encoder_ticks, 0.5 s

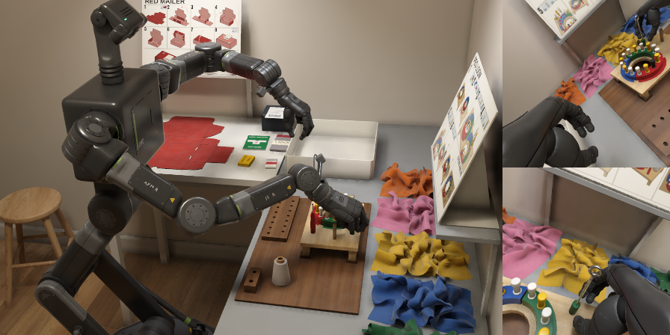R joints 54 4 -46 62 19 -61 53, 658 0 95, 10 30 -95, 99 -13 6, 26, tips 15 26 125, 24 67 126, 6 67 126, -10 41 63, -21 40 57. L joints 79 78 -77 117 68 -60 34, 450 337 210, 0 -1 -100, -99 16 0, 20, tips 15 -29 124, 24 -64 125, 6 -65 125, -10 -40 66, -21 -39 60. Torso joints 332. Base. Camera 767 -1459 1039, -23 86 -46, 97 23 -5
2667,2096,1529,2753,2270,1355,2654,26,15,26,125,24,67,126,6,67,126,-10,41,63,-21,40,57,2941,2941,1168,3382,2824,1371,2439,20,15,-29,124,24,-64,125,6,-65,125,-10,-40,66,-21,-39,60,332,0,0,2048

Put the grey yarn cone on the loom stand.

2644,2223,1537,2991,2324,1192,2632,47,15,13,125,23,81,126,6,81,126,-10,40,66,-21,39,59,2941,2941,1168,3383,2824,1371,2440,20,15,-29,124,24,-64,125,6,-65,125,-10,-40,66,-21,-39,59,332,0,0,2048
